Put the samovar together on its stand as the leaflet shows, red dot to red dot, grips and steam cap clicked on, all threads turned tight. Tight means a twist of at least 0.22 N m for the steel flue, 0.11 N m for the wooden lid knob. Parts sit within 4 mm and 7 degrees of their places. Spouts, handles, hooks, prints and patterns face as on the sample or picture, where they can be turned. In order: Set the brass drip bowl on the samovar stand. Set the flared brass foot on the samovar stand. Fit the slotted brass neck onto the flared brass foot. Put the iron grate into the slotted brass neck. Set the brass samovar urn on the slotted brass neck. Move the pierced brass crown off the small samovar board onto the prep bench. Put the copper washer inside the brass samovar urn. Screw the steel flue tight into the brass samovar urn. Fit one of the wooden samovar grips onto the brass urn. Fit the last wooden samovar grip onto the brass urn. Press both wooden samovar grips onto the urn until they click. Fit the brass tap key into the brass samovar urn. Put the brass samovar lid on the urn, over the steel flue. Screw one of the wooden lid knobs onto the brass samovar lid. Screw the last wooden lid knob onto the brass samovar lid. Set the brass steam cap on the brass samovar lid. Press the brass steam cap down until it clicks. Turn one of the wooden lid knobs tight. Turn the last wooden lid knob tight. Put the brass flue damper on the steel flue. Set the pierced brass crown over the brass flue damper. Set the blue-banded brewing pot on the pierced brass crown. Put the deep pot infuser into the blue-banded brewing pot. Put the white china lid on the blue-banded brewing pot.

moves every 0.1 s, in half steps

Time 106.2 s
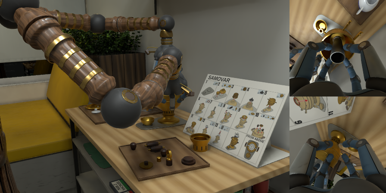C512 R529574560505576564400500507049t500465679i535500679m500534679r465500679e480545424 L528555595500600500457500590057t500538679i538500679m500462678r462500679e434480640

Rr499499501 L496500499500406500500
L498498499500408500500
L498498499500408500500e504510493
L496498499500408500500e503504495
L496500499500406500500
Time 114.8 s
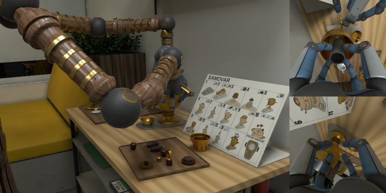C512 R529574560505576564400500507049t500465679i535500679m500534679r465500679e480545424 L528556594499600500455500411057t500538679i538500679m500462679r462500679e434484639

L498498500500440500500m500505500e506504492
L498498500500466500500t500495500i496500500m500504500r504500500
Lt500496500i495500500m500499500r504500500
L496498499500516500500r504500500
L496498499500542500500t500497498i495500497m500508497r506500497
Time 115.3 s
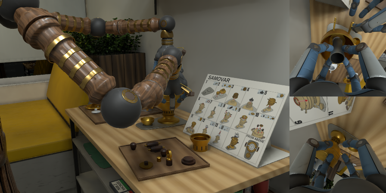C512 R529574560505576564400500507049t500465679i535500679m500534679r465500679e480545424 L528556594500600500486500401047t500531679i532500679m500464679r467500679e434485639

L496498501500566500500t500490495i485500492m500520492r516500492e501494498
L496498501500584500500t500484491i475501486m500529486r525500486
L496496501500594500500t500484491i474500486m500529485r525499486e501494498
L496496501500596498500m501527486r525498487
L496496501500594500500m501527486e501494498
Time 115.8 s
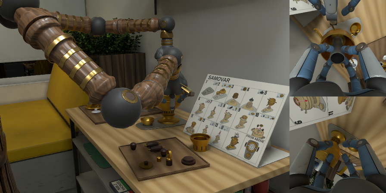C512 R529574560505576564400500507049t500465679i535500679m500534679r465500679e480545424 L528556594500600500420500440041t500529677i530500677m499468678r469502677e434483640

L496496501500594500500
L496496499500594500500e507494494
L496496501500592500500
L496496501500592500500e507494494
L496496501500592500500
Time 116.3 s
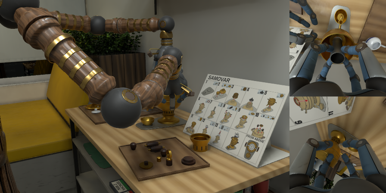C512 R529574560505576564400500507049t500465679i535500679m500534679r465500679e480545424 L528556594500600500403500526041t500528677i530500677m499468678r469501677e434481640

L496496501500590500500e507494494
L498496500500590500500
L498496500500590500500e505496495
L496496501500584500500
L496496501500570500500e507494494
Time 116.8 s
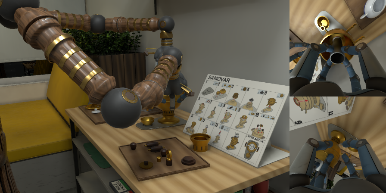C512 R529574560505576564400500507049t500465679i535500679m500534679r465500679e480545424 L528556594501600500456500590041t500528677i530500677m499468678r469501677e434480641

L496496501500548500500i476501487m502528485r524497487
L498496500500522500500
L498496500500506500500
hold
hold
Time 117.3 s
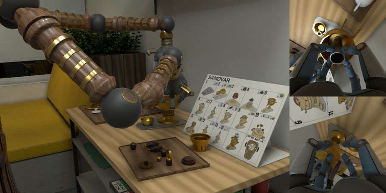C512 R529574560505576564400500507049t500465679i535500679m500534679r465500679e480545424 L528556594500600500478500598041t500529677i530500677m500468678r469501677e434479640

hold
hold
L496494501
hold
hold
L496494501500514500500
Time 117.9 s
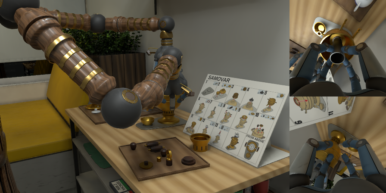C512 R529574560505576564400500507049t500465679i535500679m500534679r465500679e480545424 L528556594500600500478500597041t500529677i530500677m500468678r469501677e434479641

L496494501500530500500
L498494500500534500500
L498494500500534500500
L496494501500534500500e505494495
L496494501500534500500
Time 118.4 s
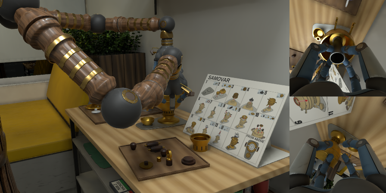C512 R529574560505576564400500507049t500465679i535500679m500534679r465500679e480545424 L528556595500600500508500600041t500529677i530500677m500468678r469501677e434479640

L496494501500534500500
L498494499500534500500
L498494499500532500500
L498494500500532500500
L496494501500534500500e505494495
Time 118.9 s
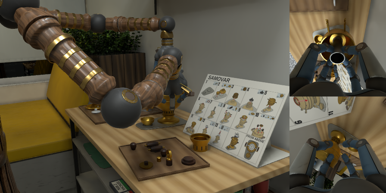C512 R529574560505576564400500507049t500465679i535500679m500534679r466501679e480545424 L528556595500600500537500593041t500529677i530500677m499468678r469501677e434479640

L496494499500534500500
Rr499498501 L496494499500534498500
Rr499497501 L496494499500534500500
Rr498496501 L496494499500526500500
R498498500500500500500r498495501 L496498501500492498500t500484492i477504488m506528485r525493488
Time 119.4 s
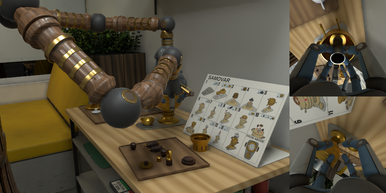C512 R529574560505576564400501506049t500465679i535500679m500534679r467503679e480545424 L529556595500600500564500577041t500529677i529498677m496468678r468504677e434478640

Rr498494501 L496498501500484500500
Rr498495501
Rr498496500
Rr498496500
L496498499500500500500
R498498500 L494496499500494500500
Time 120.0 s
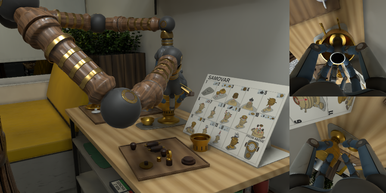C512 R529574560504576564400501506049t500465679i535500679m500534679r466500679e480545424 L529556595500600500558500581041t500529677i529499677m498468678r469503677e434479640

L493494497500486500500
L495492497500484500500i477504488m506528485r525493488
L495490495498488500500
Rr498499501
L496494499500500500500i475501487m502528485r523495488
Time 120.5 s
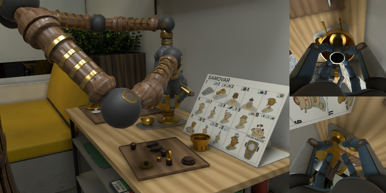C512 R529574560504576564400501506049t500465679i535500679m500534679r466498679e480545424 L528556594500600500548500588041t500529677i530501678m501468678r470501678e434479640

L496498499
Rr498500501 L496500499t500488494i482501491m501520490r517497492
L496498499t500497499i495500498m501506498r505499498
Lt500501500i501500500m500499500r499500500e505496495
Lt500501500i501500500m500499500
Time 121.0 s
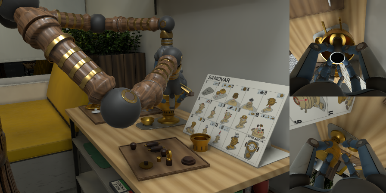C512 R529574560505576564400501506049t500465679i535500679m500534679r465499679e480545424 L528556594500600500548500587043t500530678i531501678m501468679r469501678e434479640

Rr499500500 L496498501t500501500i501500500m500498500r499499500
Lt500502500i502500500m501498500r498499500
Lt500506500i507500500m500494500r494499500
Rr501501499 L498498500t500509500i508499500m500494500r492499500
Lm499495500
